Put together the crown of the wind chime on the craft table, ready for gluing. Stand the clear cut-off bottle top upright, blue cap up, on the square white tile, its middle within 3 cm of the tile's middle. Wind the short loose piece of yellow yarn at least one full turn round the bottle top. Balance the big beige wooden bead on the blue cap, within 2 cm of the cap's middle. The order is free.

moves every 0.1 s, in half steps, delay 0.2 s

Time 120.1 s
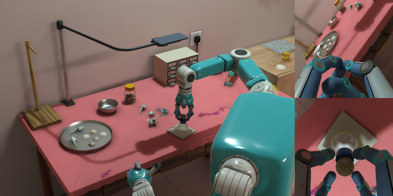C530 R544756646500600500438500578039t500474623i527500623m500526624r474500623e610700678 L492747542484524596599500516000t500506623i512500624m500494622r517500579e535769435

R501454498
R501450498
R501468498
R500488500
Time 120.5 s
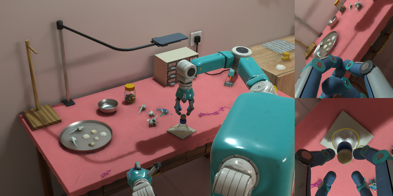C530 R544748646499600500438500578039t500474623i527500623m500526624r474500623e610697678 L492747542484524596599500516000t500506623i512500624m500494622r517500579e535769435

hold
hold
hold
hold
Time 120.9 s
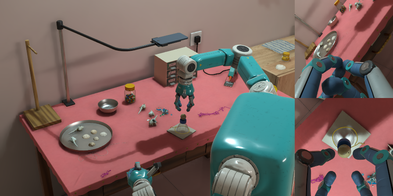C530 R544744646500600500438500578039t500474623i527500623m500526624r474500623e610696678 L492747542484524596599500516000t500506623i512500624m500494622r517500579e535769435

hold
hold
R501500498
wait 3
R530490499502500507500
R558482499504500514500
R582476499506500518500
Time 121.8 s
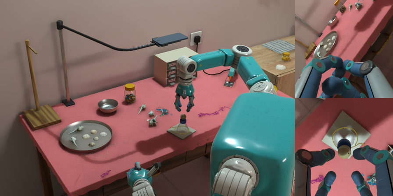C530 R544745646500600500438500578039t500474623i527500623m500526624r474500623e610696678 L492747542484524596599500516000t500506623i512500624m500494622r517500579e535769435

R591474498504500519500
R583476497503500518500
R568480497503500515500
R538488498
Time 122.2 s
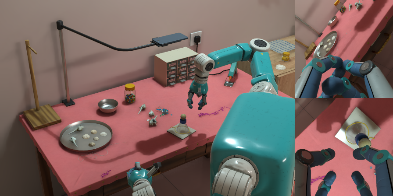C530 R560741646487599503439489578039t500474623i527500623m500526624r474500623e633686676 L492747542484524596599500516000t500506623i512500624m500494622r517500579e535769435

R511496499500500503500
hold
hold
Lt500507500i502500499m500492501r494500520
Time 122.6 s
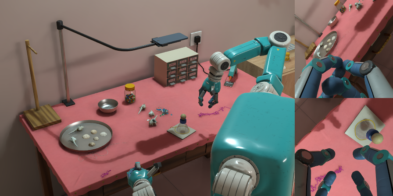C530 R569738646479598504439484578039t500474623i527500623m500526624r474500623e647676669 L492747542484524596599500516000t500506623i512500624m500494622r517500579e535769435

Lt500514501i510500500m500484501r466500542
Lt500523501i515500500m500481501r460500539
Lt500528500i519500500m500474500r452500525
Lt500527500i529500500m500473501r459500510
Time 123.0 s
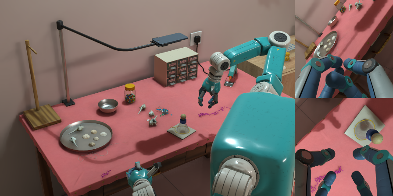C530 R569738646479598504440484578039t500474623i527500623m500526624r474500623e647676669 L492747542484524596599500516010t500512623i514500623m500488623r512500597e535769435

Lt500528499i526500501m500470500r463500504
Lt500528500i532500500m500469500r465500501
Lt500528499i532500499m500468499r467500499
Lt500519500m500478499
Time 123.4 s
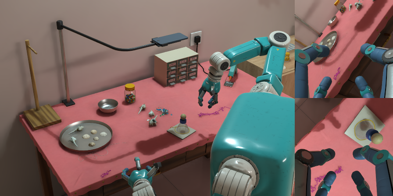C530 R569738646479598504440484578039t500474623i527500623m500526624r474500623e647676669 L492747542484524596599500516072t500545624i541500624m500459624r460500624e535769435

Lt500508500
Lt500503500
Lt500502499r499500500
hold
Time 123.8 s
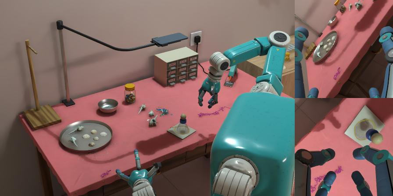C530 R569738646479598504440484578039t500474623i527500623m500526624r474500623e647676669 L492747542484524596599500516126t500572624i571500623m500428623r428500623e535769435

Lt500500499
Lt500499500
hold
hold
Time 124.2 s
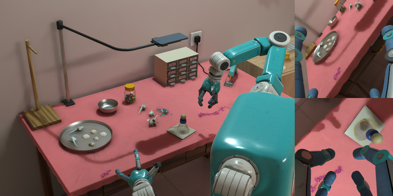C530 R569738646479598504440484578039t500474623i527500623m500526624r474500623e647676669 L492747542484524596599500516126t500573623i572500623m500428623r427500623e535769435

hold
hold
hold
hold
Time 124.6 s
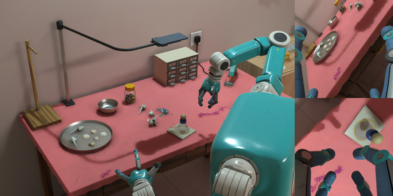C530 R569738646479598504440484578039t500474623i527500623m500526624r474500623e647676669 L492747542484524596599500516126t500572623i572500623m500428623r427500623e535769435

hold
hold
hold
hold
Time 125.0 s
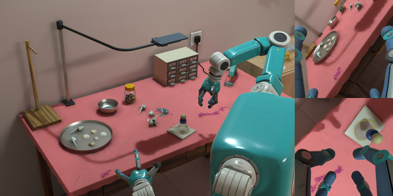C530 R569738646479598504440484578039t500474623i527500623m500526624r474500623e647676669 L492747542484524596599500516126t500572623i572500623m500428623r427500623e535769435

done
